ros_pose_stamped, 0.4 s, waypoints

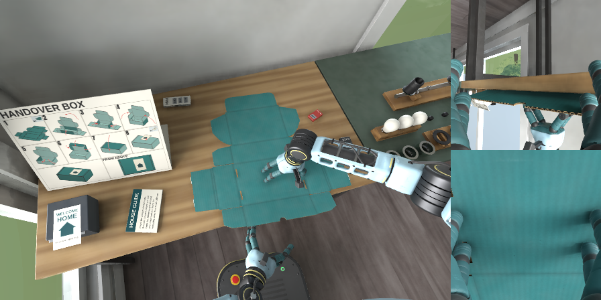R 467 -92 795, 1 0 -100, 2 100 0, 112, tips 19 -66 131, 19 67 131, -19 66 131, -19 -67 131. L 259 14 773, 62 -55 -55, 66 75 0, 112, tips 19 66 131, 19 -66 131, -19 -66 131, -19 66 131. Base. Camera 221 182 1607, 41 -10 -91, -19 -98 2
right_pose: {position: {x: 0.4668, y: -0.0924, z: 0.7945}, orientation: {x: 0.011, y: 1.000, z: 0.000, w: 0.003}}
right_gripper: {position: 0.1117}
right_thumb: {thumb_x: 0.0186, thumb_y: -0.0662, thumb_z: 0.1307}
right_index: {index_x: 0.0186, index_y: 0.0669, index_z: 0.1306}
right_middle: {middle_x: -0.0186, middle_y: 0.0664, middle_z: 0.1310}
right_ring: {ring_x: -0.0186, ring_y: -0.0666, ring_z: 0.1311}
left_pose: {position: {x: 0.2594, y: 0.0135, z: 0.7733}, orientation: {x: 0.313, y: 0.824, z: -0.169, w: 0.441}}
left_gripper: {position: 0.1117}
left_thumb: {thumb_x: 0.0186, thumb_y: 0.0660, thumb_z: 0.1311}
left_index: {index_x: 0.0186, index_y: -0.0661, index_z: 0.1310}
left_middle: {middle_x: -0.0186, middle_y: -0.0661, middle_z: 0.1310}
left_ring: {ring_x: -0.0186, ring_y: 0.0657, ring_z: 0.1312}
base: {forward: 0.0000, left: 0.0000, turn_left: 0.000}

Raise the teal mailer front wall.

right_pose: {position: {x: 0.4661, y: -0.0928, z: 0.7891}, orientation: {x: 0.010, y: 1.000, z: -0.001, w: 0.001}}
right_gripper: {position: 0.1009}
right_thumb: {thumb_x: 0.0184, thumb_y: -0.0645, thumb_z: 0.1314}
right_index: {index_x: 0.0186, index_y: 0.0638, index_z: 0.1316}
right_middle: {middle_x: -0.0186, middle_y: 0.0655, middle_z: 0.1314}
right_ring: {ring_x: -0.0186, ring_y: -0.0662, ring_z: 0.1314}
left_pose: {position: {x: 0.3223, y: 0.0025, z: 0.8313}, orientation: {x: 0.248, y: 0.910, z: -0.087, w: 0.322}}
left_thumb: {thumb_x: 0.0186, thumb_y: 0.0661, thumb_z: 0.1310}
left_ring: {ring_x: -0.0186, ring_y: 0.0662, ring_z: 0.1310}
base: {forward: -0.0001, left: 0.0001, turn_left: 0.000}
